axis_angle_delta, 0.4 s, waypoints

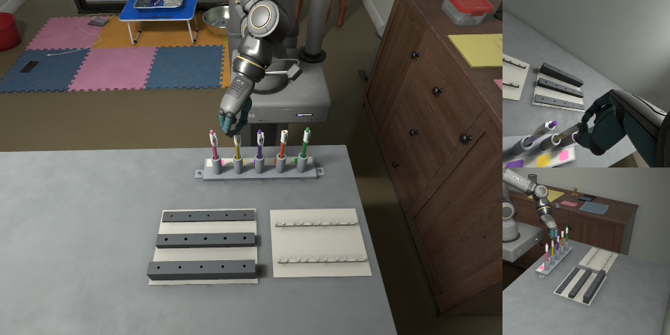R 387 -70 144, 8 -6 -100, 77 -63 10, 0, tips 14 31 90, 16 44 92, 5 37 55. Base. Camera 839 -30 602, -62 -1 -79, 0 100 -2

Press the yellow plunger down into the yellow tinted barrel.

position: -0.1 0.0 -0.6; thumb: 0.2 1.6 -1.0; index: 0.3 -1.4 -1.1; middle: 0.0 0.0 -0.2
base: 0.0 0.0 0.0
